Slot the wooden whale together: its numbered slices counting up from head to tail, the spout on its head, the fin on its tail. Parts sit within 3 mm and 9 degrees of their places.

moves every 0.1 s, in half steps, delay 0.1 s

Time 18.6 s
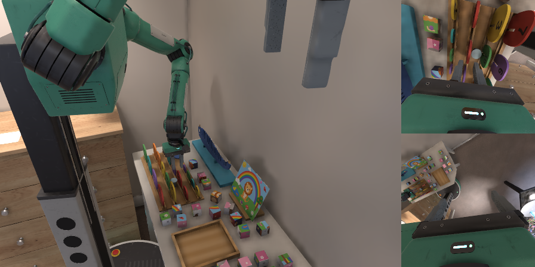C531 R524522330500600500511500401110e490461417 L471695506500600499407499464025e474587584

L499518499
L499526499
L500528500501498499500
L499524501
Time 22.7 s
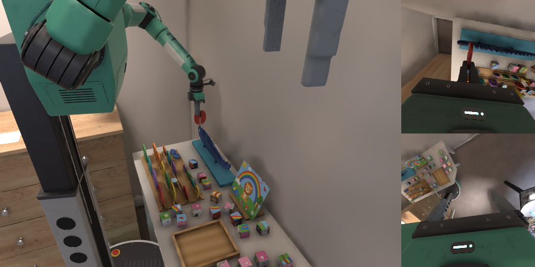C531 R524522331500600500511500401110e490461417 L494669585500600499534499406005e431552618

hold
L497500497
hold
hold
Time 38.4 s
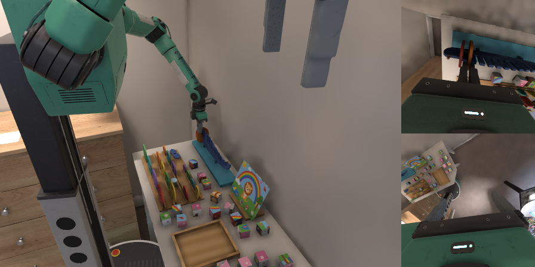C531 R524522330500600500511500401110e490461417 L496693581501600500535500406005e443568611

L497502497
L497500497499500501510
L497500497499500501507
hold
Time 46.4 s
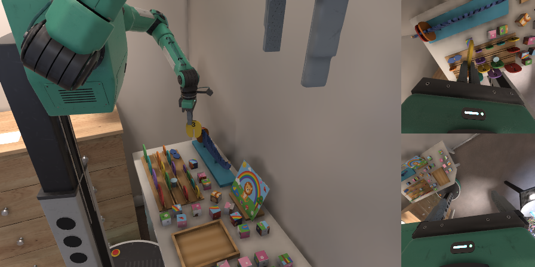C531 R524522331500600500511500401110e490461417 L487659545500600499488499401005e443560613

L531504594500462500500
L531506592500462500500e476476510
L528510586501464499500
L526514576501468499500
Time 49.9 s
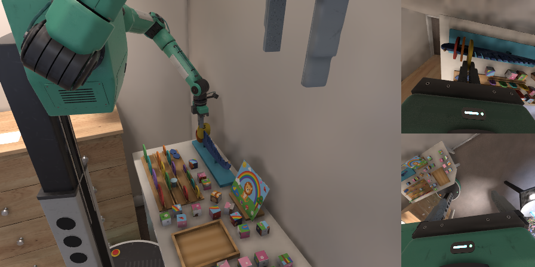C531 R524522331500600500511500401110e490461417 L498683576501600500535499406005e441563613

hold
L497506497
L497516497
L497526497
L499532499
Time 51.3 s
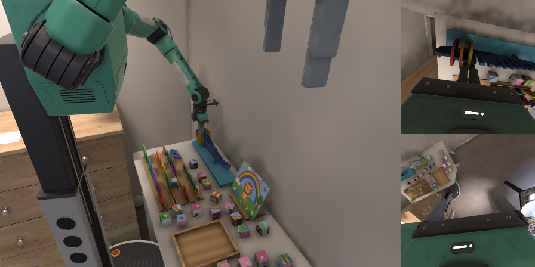C531 R524522330500600500511500401110e490461417 L498693576501600499534499406005e444569610

L497500497500500500507
hold
L499498499
L500494497
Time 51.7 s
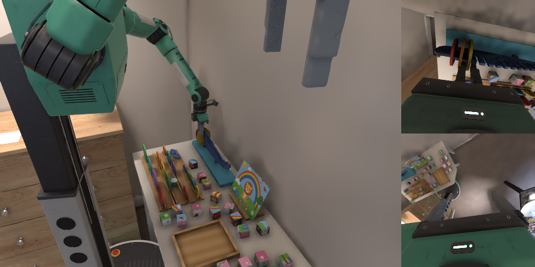C531 R524522331500600500511500401110e490461417 L498694576501600499534499406012e444569610

L500484497
L500470497
L497452497500502500500
L490440496500508500500
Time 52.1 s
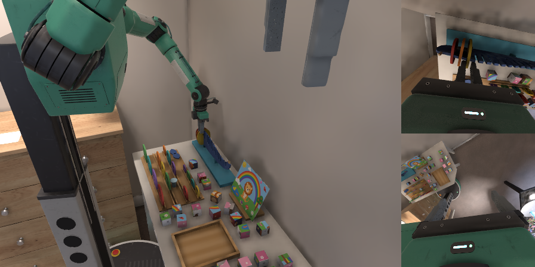C531 R524522331500600500511500401110e490461417 L498690576501600499534499406012e443567611

L473446490500518500500
L453462485500530500500
L439476479500536500500e475476512
L432484478499538501503
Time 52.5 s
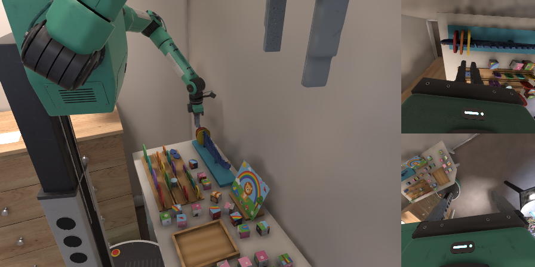C531 R524522331500600500511500401110e490461417 L492680574501600499519499402012e437561615

L432490478500538500500
L432494478500538500503
L430496477500538500500
L430498477500540500500
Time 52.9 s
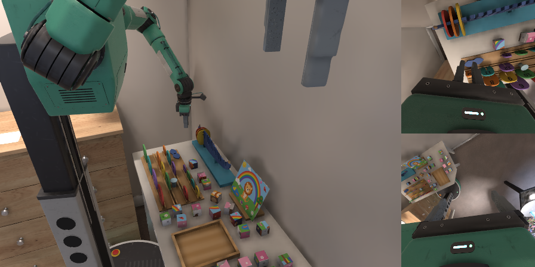C531 R524522331500600500511500401110e490461417 L478678570501600499491499400017e431557617

L430502477500540500500
L431502479501538501505
L432502478500538500500
L432504478500538500500
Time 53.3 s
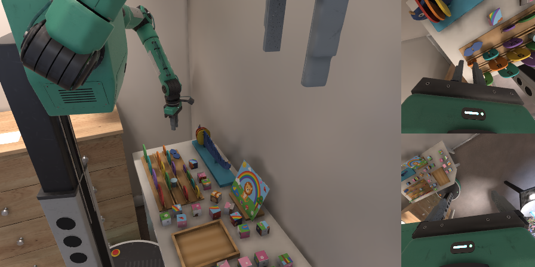C531 R524522331500600500511500401110e490461417 L463679566500600499464500407022e425556618

L432506478500538500500
L432508478500538500504
L432508478500538500500e497502500
L432510478500538500500
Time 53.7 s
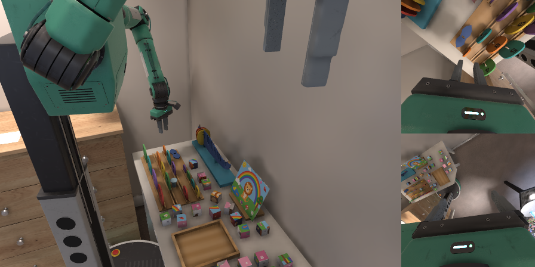C531 R524522331500600500511500401110e490461417 L449680562501600499439500421026e422556618

L433512479500538500500
L432516478501538501500
L432518478501538501500
L436522479500538500500
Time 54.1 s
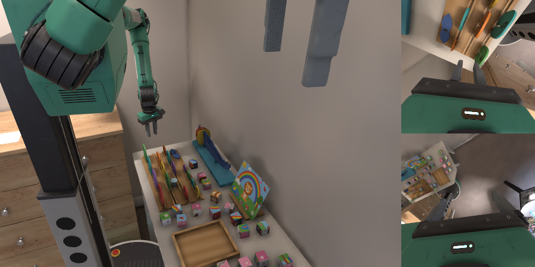C531 R524522331500600500511500401110e490461417 L435684557500600499419500441026e421558618

L446526484500534500500
L457528486500530500500
L476526493500520500500
L489522497500510500500e499518496
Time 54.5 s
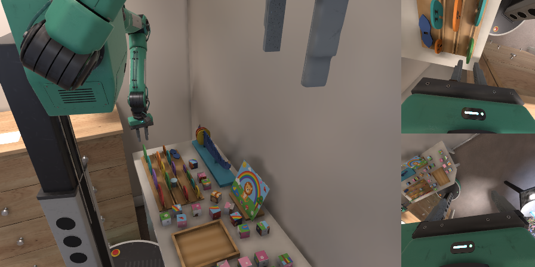C531 R524522331500600500511500401110e490461417 L425689555500600499408500461026e422564616

L497512497500504500500
hold
hold
hold
L500506500
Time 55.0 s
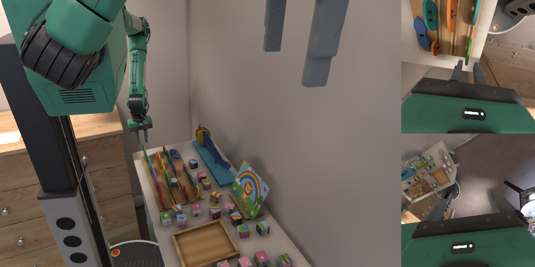C531 R524522331500600500511500401110e490461416 L425692554500600499407500464026e422566615

L499514501
L500524503
L501528501
L500524500
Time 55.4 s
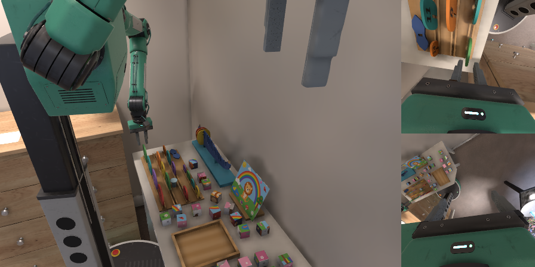C531 R524522331500600500511500401110e490461416 L425695555500600499407500464026e423568615

L497516500
L497508497
hold
L499498499
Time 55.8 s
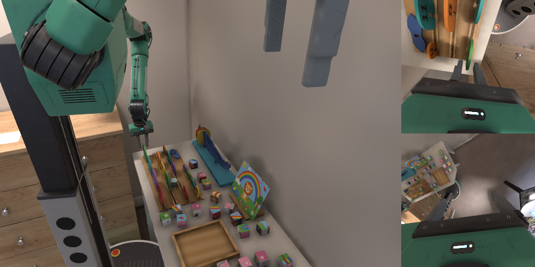C531 R524522331500600500511500401110e490461416 L425699555500600499407500464026e424571614

L499498499500500500474
hold
hold
hold
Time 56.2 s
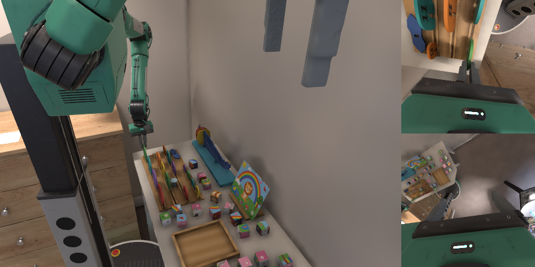C531 R524522331500600500511500401110e490461416 L425699555500600499407500464005e424571614

L499496499
L499486499
L499472499500498500500
L501460499500488500500
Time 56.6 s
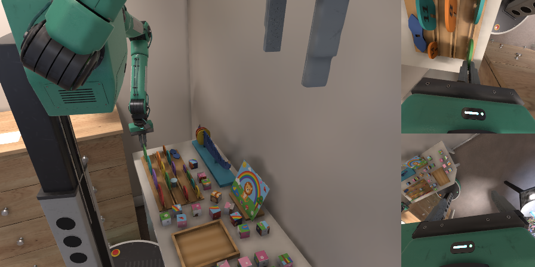C531 R524522331500600500511500401110e490461417 L425697555500600499407500464005e424570614

L507450501500478500500
L520440503500470500500
L531436505500466500500
L543440508500462500500
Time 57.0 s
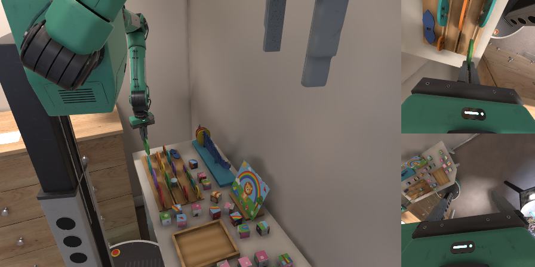C531 R524522331500600500511500401110e490461417 L428686556500600499414499449005e420562617

L551446511500462500500
L557452511500462500500
L561456512500462500500
L564460512501462499500
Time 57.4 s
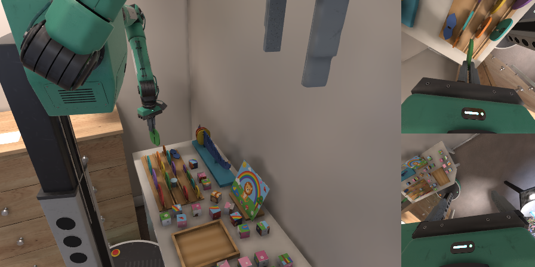C531 R524522331500600500511500401110e490461417 L439675558500600499431499427005e416554619

L565464514501462499500
L568468514500462500500
L569472515500462500500
L569474515500462500500
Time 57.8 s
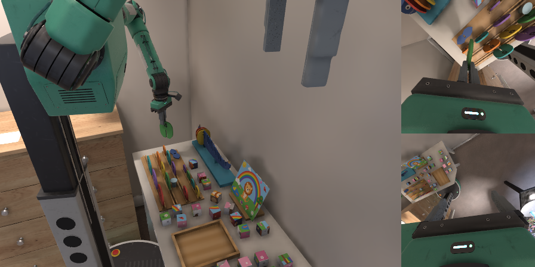C531 R524522331500600500511500401110e490461417 L454668562500600499454499411005e415550619

L569478515500464500500
L572480515501464499500e528502500
L572482515501462499500
L572482515501462499500
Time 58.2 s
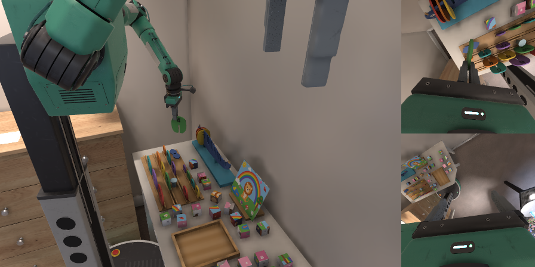C531 R524522331500600500511500401110e490461417 L469664565500600499480499402005e419550619

L571486516500462500500
L574488516500462500500
L574490516500462500500
L572496515501464499500
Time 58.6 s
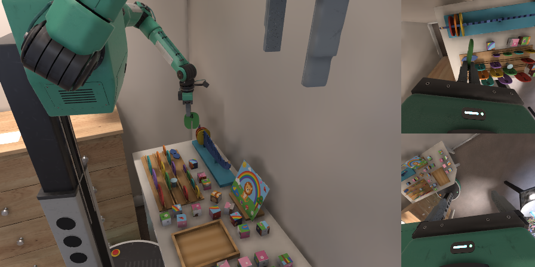C531 R524522331500600500511500401110e490461416 L485662569500600499508499400005e425552619

L568502514501466499500
L554510511501470499500
L537518508501476499500
L520522503500486500500
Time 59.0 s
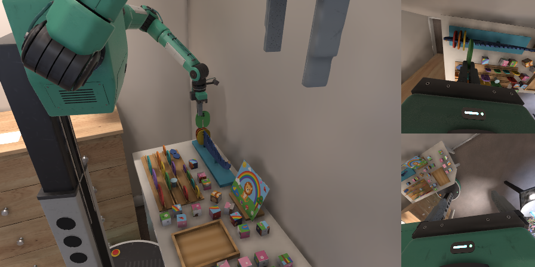C531 R524522331500600500511500401110e490461417 L498663572500600499531499405005e433556617

L504522501
L497514497
hold
L497498497
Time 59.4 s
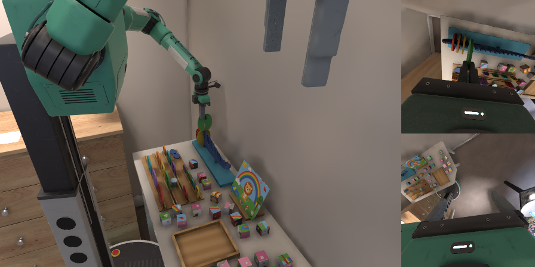C531 R524522331500600500511500401110e490461417 L500667572500600499535499406005e436558616

hold
L499500499
L499510499
L499522499
L499536499
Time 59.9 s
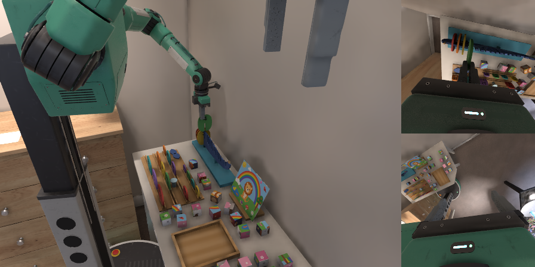C531 R524522331500600500511500401110e490461417 L499669572500600499535499406005e436559615

L499544499e524516490
L497548500e523520488
L499544499
L499534499
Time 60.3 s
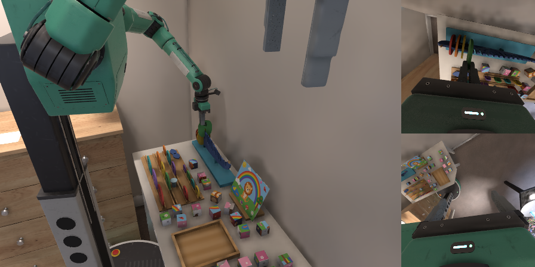C531 R524522330500600500511500401110e490461417 L500678572500600499535499406005e439562614

L499520499
L497510500
L499506501
L499504499
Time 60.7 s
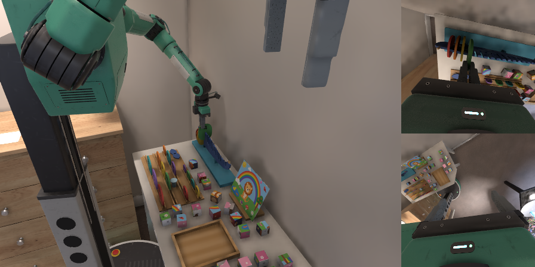C531 R524522331500600500511500401110e490461417 L500682572500600499535499406005e441565613

L500504497
hold
L499502499
hold
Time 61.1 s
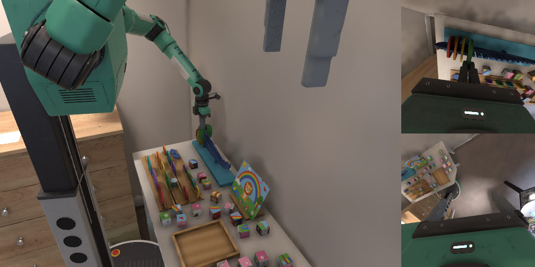C531 R524522331500600500511500401110e490461417 L500682572500600499535499406005e441566612

hold
L499508499
L499518499
L499528499
L499534499
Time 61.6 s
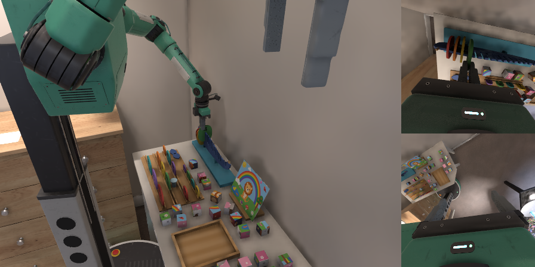C531 R524522330500600500511500401110e490461417 L500684572500600499535499406005e442567612

L499534499
L499532499
L499524499
L499516499
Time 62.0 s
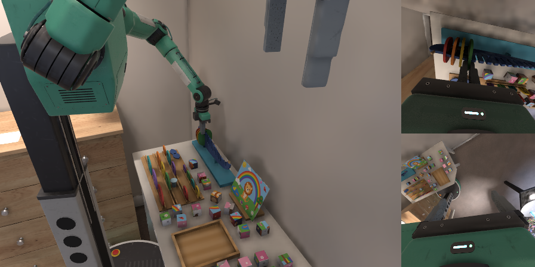C531 R524522331500600500511500401110e490461417 L500691572500600499535499406005e444571610

hold
L499506499
hold
hold
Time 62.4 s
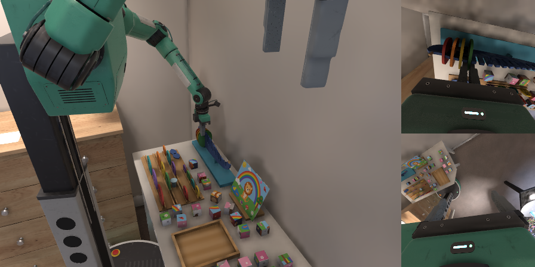C531 R524522330500600500511500401110e490461417 L500692572500600499535499406005e444571609

L499502499
L499500499500500500510
L499500499500500500507
hold
hold
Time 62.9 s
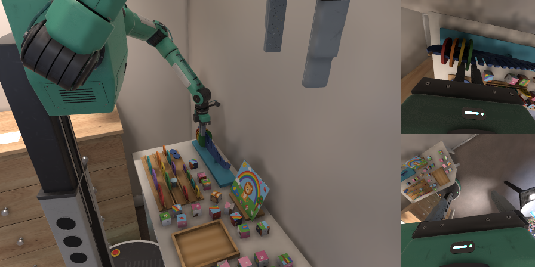C531 R524522331500600500511500401110e490461416 L500693572500600499535499406012e444572609

L497494497
L499484496
L499470496
L496456496500504500500
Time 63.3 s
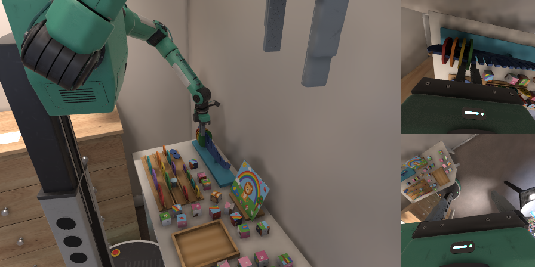C531 R524522331500600500511500401110e490461417 L500692572500600499535499406012e444571610

L489448492500510500500e489468514
L472456480500522500500
L454472469500532500500
L442484462500536500500
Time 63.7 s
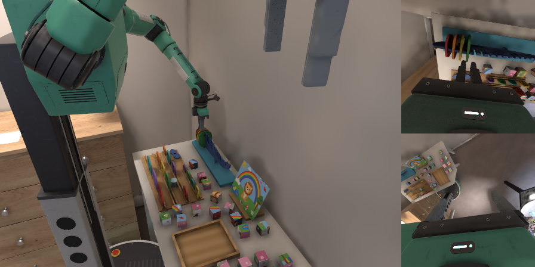C531 R524522331500600500511500401110e490461417 L497683570501600499527499404012e441565613

L440490461500538500503
L440492461500538500500
L439494460500538500500
L440496458500538500500
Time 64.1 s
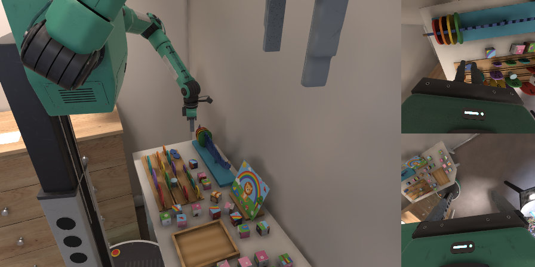C531 R524522331500600500511500401110e490461417 L485680563500600499500499400015e436564614

L442498460500538500505
L440500461500538500500
L440500461500538500500e501504499
L440500461500538500500
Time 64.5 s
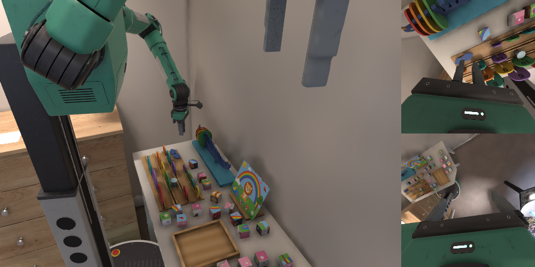C531 R524522331500600500511500401110e490461417 L473680555501600499473499404020e434564614

L442502460500538500505
L440504461499538501500
L440506461499538501500
L440506461500538500500
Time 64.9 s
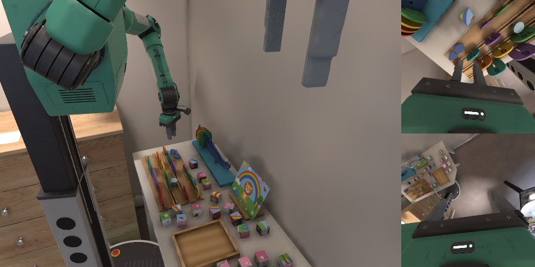C531 R524522331500600500511500401110e490461417 L461681547500600499447499415025e434566614

L439508460500538500500
L440508461500538500500e514524489
L442512462500538500500
L444514462500538500500
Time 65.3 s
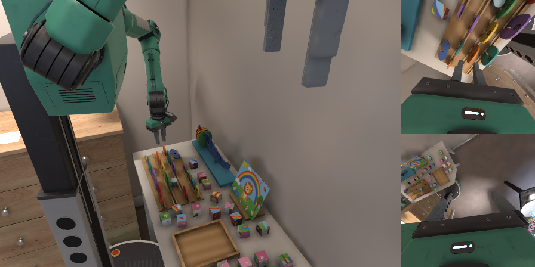C531 R524522331500600500511500401110e490461417 L448683539500600499426499433025e435571612

L444520462500538500500
L452524469500534500500
L463526475500528500500
L477524486500520500500
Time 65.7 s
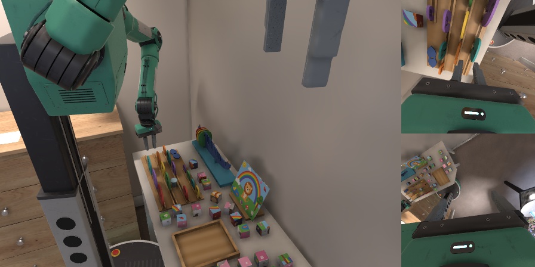C531 R524522330500600500511500401110e490461417 L438687532500600499411499455025e437578609

L490520493500510500500
L497512497500504500500
hold
hold
